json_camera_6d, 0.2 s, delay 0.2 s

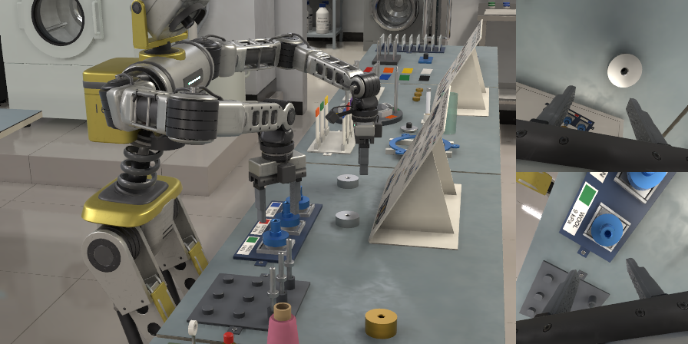R 42 83 1728, 2 95 32, 86 -18 48, 69. L 271 -19 2143, 2 95 33, 7 -33 94, 76. Base. Camera 1567, -2 -95 -32
{"right": {"position": [0.042, 0.083, 1.728], "rotation": [-0.510, -0.268, 0.818, 0.860, -0.184, 0.476], "gripper": 0.069}, "left": {"position": [0.271, -0.019, 2.143], "rotation": [-0.997, -0.005, 0.075, 0.073, -0.326, 0.942], "gripper": 0.076}, "base": [0.000, 0.000, 0.000]}

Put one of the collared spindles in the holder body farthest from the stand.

{"right": {"position": [0.051, 0.080, 1.644], "rotation": [-0.748, -0.196, 0.634, 0.663, -0.252, 0.705], "gripper": 0.069}, "left": {"position": [0.271, -0.019, 2.143], "rotation": [-0.997, -0.005, 0.075, 0.073, -0.327, 0.942], "gripper": 0.076}, "base": [0.000, 0.000, 0.000]}
